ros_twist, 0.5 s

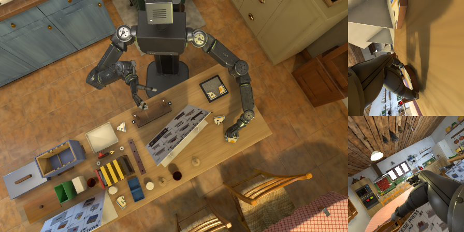R 489 -23 1330, 37 92 -11, 90 -32 29, 81, tips 13 -10 103, 18 89 104, 3 90 105, -11 90 102, -24 88 86. L 624 480 865, 79 11 -60, -13 99 0, 46, tips 12 1 105, 13 -78 105, 5 -37 58, -8 -33 52, -17 -33 47. Base. Camera 722 93 2203, -17 -1 -98, -4 100 0

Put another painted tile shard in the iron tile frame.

right_twist: {linear: {x: 0.000, y: 0.000, z: 0.000}, angular: {x: 0.00, y: 0.00, z: 0.00}}
right_gripper: {position: 0.081}
right_thumb: {thumb_x: 0.000, thumb_y: 0.000, thumb_z: 0.000}
right_index: {index_x: 0.000, index_y: 0.000, index_z: 0.000}
right_middle: {middle_x: 0.000, middle_y: 0.000, middle_z: 0.000}
right_ring: {ring_x: 0.000, ring_y: 0.000, ring_z: 0.000}
right_little: {little_x: 0.000, little_y: 0.000, little_z: 0.000}
left_twist: {linear: {x: 0.036, y: -0.043, z: 0.088}, angular: {x: 0.00, y: 0.01, z: 0.50}}
left_gripper: {position: 0.031}
left_thumb: {thumb_x: 0.001, thumb_y: -0.002, thumb_z: 0.000}
left_index: {index_x: 0.000, index_y: 0.000, index_z: 0.000}
left_middle: {middle_x: 0.000, middle_y: 0.000, middle_z: -0.008}
left_ring: {ring_x: 0.000, ring_y: 0.000, ring_z: -0.005}
left_little: {little_x: -0.001, little_y: 0.001, little_z: -0.004}
cmd_vel: {linear: {x: 0.000, y: 0.000}, angular: {z: 0.000}}
